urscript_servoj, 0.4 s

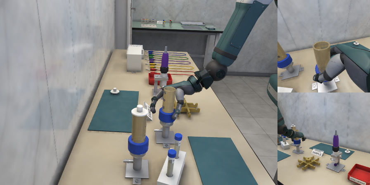R joints -17 30 130 -35 59, 577 192 109, 32 63 -71, 89 -45 0, 67, tips 15 4 124, 21 86 126, 4 86 125. Torso joints 588. Base. Camera 592 935 514, 9 -91 -41, -99 -12 4
servoj([-0.2886, 0.5262, 2.2626, -0.6175, 1.0301])
rq_move(78)
set_thumb([0.015, 0.004, 0.124])
set_index([0.021, 0.086, 0.126])
set_middle([0.004, 0.086, 0.125])
set_torso([0.588])
set_base([0.000, 0.000, 0.0000])

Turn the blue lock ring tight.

servoj([-0.2921, 0.4813, 2.3615, -0.6724, 1.0271])
rq_move(91)
set_thumb([0.015, 0.008, 0.125])
set_base([0.000, 0.000, -0.0006])
